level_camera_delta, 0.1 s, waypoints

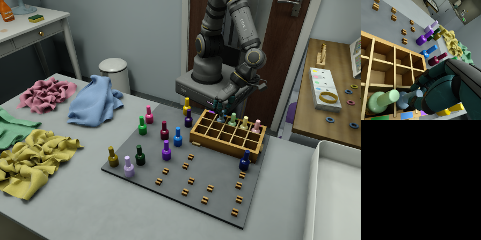R 160 565 733, -2 100 4, -91 0 -42, 8, tips 13 28 104, 20 47 106, 5 50 105. Base. Camera 1439, 1 64 77, 100 -1 0

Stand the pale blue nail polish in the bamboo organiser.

R500501500500500500502t500498500i500501500m500502500 B501500499
